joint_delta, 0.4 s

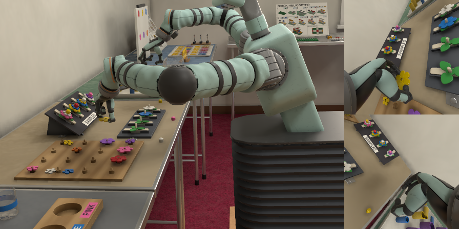R joints 117 98 -81 124 104 -74 68, 548 -265 152, 0 0 -100, 98 18 0, 17, tips 14 18 90, 14 60 91, 6 36 62. L joints 90 76 -62 106 101 -63 31, 614 188 56, 0 1 -100, -77 64 0, 19, tips 13 -16 91, 14 -60 91, 5 -37 54. Torso joints 80. Base. Camera 205 1478 453, 15 -95 -28, -99 -14 -4

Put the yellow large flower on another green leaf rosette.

R500500500500500500500499i500500500m500500499 L553442458641367413841485t500496499i501507498m500499499 B500500500
